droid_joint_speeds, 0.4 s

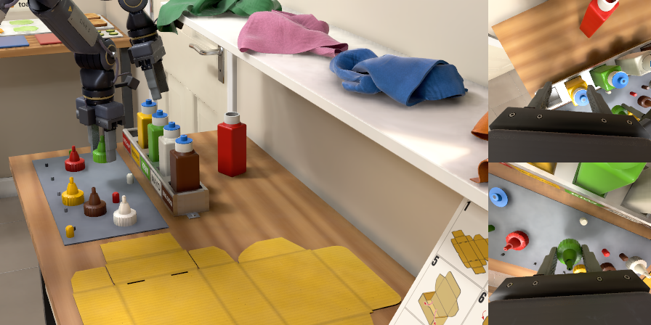R joints -30 53 -1 92 -23 48 21, 455 23 78, 0 0 -100, 44 -90 0, 44. L joints -7 45 2 72 -16 54 -14, 620 133 172, 20 -16 -97, -49 -87 5, 65. Torso joints 571. Base. Camera 160 -1517 678, 35 86 -37, 93 -38 0

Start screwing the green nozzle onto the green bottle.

[0.23, -0.09, 0.42, -0.62, -0.15, 0.76, -1.46, 0.69, 0.71, 0.58, 0.90, -0.41, 0.26, -0.46, -1.61, 0.34, 0.000, 0.000, 0.000, 0.000]
